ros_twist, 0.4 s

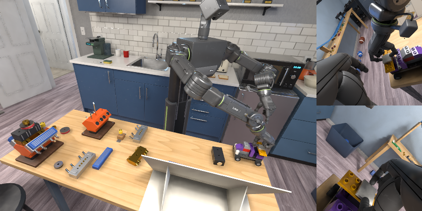R 587 24 938, 3 3 -100, 66 75 4, 17, tips 15 19 90, 14 59 92, 5 38 52, -9 36 47, -18 35 43. L 491 108 1042, 0 0 -100, -94 34 0, 54, tips 13 6 104, 13 -84 105, 5 -36 62, -8 -34 55, -18 -33 50. Base. Camera 839 -728 1508, -75 42 -51, 47 88 4

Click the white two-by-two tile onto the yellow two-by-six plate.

right_twist: {linear: {x: 0.000, y: 0.001, z: -0.019}, angular: {x: 0.00, y: 0.01, z: 0.00}}
right_gripper: {position: 0.002}
right_thumb: {thumb_x: 0.000, thumb_y: 0.000, thumb_z: 0.000}
right_index: {index_x: 0.000, index_y: 0.000, index_z: 0.000}
right_middle: {middle_x: 0.000, middle_y: 0.000, middle_z: 0.000}
right_ring: {ring_x: 0.000, ring_y: 0.000, ring_z: 0.000}
right_little: {little_x: 0.000, little_y: 0.000, little_z: 0.000}
left_twist: {linear: {x: 0.000, y: 0.000, z: 0.000}, angular: {x: 0.00, y: 0.00, z: 0.00}}
left_gripper: {position: 0.054}
left_thumb: {thumb_x: 0.000, thumb_y: 0.000, thumb_z: 0.000}
left_index: {index_x: 0.000, index_y: 0.000, index_z: 0.000}
left_middle: {middle_x: 0.000, middle_y: 0.000, middle_z: 0.000}
left_ring: {ring_x: 0.000, ring_y: 0.000, ring_z: 0.000}
left_little: {little_x: 0.000, little_y: 0.000, little_z: 0.000}
cmd_vel: {linear: {x: 0.000, y: 0.000}, angular: {z: 0.000}}
